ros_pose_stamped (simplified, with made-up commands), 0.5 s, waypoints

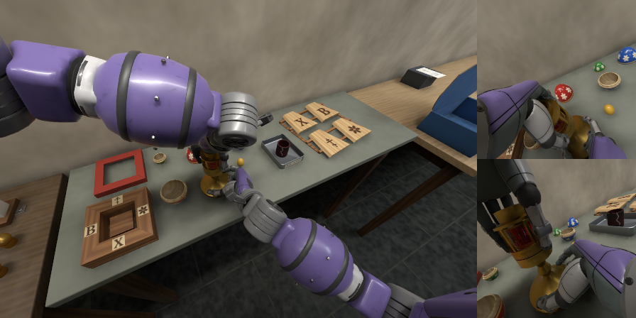R 486 -8 833, 43 68 -59, 85 -53 1, 49, tips 24 4 124, 18 90 125, 7 45 63, -10 43 56. L 491 -2 928, 0 0 -100, -83 -56 0, 52, tips 16 -13 124, 21 -80 126, 4 -81 125, -13 -76 122. Base. Head -10 49. Camera 167 -14 1295, 65 -11 -75, -17 -99 0
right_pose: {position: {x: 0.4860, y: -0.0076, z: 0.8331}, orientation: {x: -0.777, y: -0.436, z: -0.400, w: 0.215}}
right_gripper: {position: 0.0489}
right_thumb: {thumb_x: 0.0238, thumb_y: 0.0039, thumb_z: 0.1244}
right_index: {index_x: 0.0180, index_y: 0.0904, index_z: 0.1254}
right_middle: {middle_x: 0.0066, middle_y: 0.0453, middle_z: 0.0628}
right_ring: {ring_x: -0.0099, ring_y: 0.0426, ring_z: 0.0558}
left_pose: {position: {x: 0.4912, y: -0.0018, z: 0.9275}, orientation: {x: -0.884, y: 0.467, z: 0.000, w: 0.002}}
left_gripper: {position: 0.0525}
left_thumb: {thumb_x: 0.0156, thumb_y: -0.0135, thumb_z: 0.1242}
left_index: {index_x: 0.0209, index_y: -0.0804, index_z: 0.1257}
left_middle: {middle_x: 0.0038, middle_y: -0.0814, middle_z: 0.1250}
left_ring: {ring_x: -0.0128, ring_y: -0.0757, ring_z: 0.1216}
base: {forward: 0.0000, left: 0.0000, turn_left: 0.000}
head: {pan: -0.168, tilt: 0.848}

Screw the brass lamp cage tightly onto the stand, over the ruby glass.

right_pose: {position: {x: 0.4850, y: -0.0068, z: 0.8217}, orientation: {x: -0.783, y: -0.435, z: -0.389, w: 0.216}}
right_gripper: {position: 0.0339}
right_thumb: {thumb_x: 0.0152, thumb_y: 0.0173, thumb_z: 0.1244}
right_index: {index_x: 0.0155, index_y: 0.0763, index_z: 0.1255}
right_middle: {middle_x: 0.0067, middle_y: 0.0449, middle_z: 0.0632}
right_ring: {ring_x: -0.0099, ring_y: 0.0426, ring_z: 0.0557}
left_pose: {position: {x: 0.4873, y: -0.0004, z: 0.9264}, orientation: {x: -0.545, y: 0.838, z: 0.001, w: 0.000}}
left_gripper: {position: 0.0355}
left_thumb: {thumb_x: 0.0179, thumb_y: -0.0503, thumb_z: 0.1142}
left_index: {index_x: 0.0202, index_y: -0.0582, index_z: 0.1216}
left_middle: {middle_x: 0.0045, middle_y: -0.0673, middle_z: 0.1229}
left_ring: {ring_x: -0.0128, ring_y: -0.0737, ring_z: 0.1216}
base: {forward: -0.0001, left: -0.0001, turn_left: 0.000}
